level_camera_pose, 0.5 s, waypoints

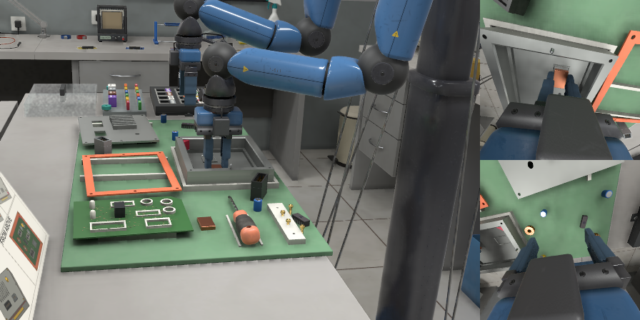R -117 364 1486, 0 100 0, -21 0 98, 94. L -29 442 1200, 0 100 0, -98 0 -20, 25. Base. Camera 1342, 2 34 94, 100 -5 0
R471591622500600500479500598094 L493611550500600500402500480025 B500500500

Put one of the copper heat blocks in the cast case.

L493614550500600500402500480000
